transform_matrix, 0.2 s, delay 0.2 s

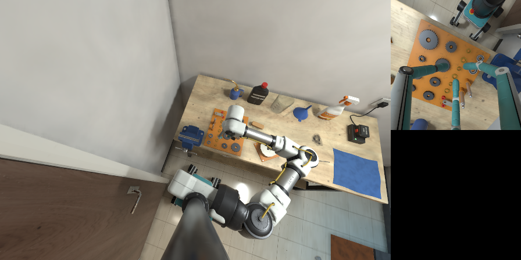R 405 5 157, 0 0 -100, -11 99 0, 36, tips 0 -25 199, 21 12 199, -21 12 199. Base. Camera 27 19 1096, 32 17 -93, 46 -89 0
matrix: -0.994 -0.106 -0.002 0.405 -0.106 0.994 -0.004 0.005 0.003 -0.003 -1.000 0.157; gripper: 0.036; thumb: 0.000 -0.025 0.199; index: 0.021 0.012 0.199; middle: -0.021 0.012 0.199
base: 0.000 0.000 0.000

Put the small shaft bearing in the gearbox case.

matrix: -0.994 -0.106 -0.004 0.357 -0.106 0.994 0.001 0.081 0.004 0.002 -1.000 0.108; gripper: 0.040; thumb: 0.000 -0.026 0.200; index: 0.023 0.013 0.200; middle: -0.022 0.013 0.200
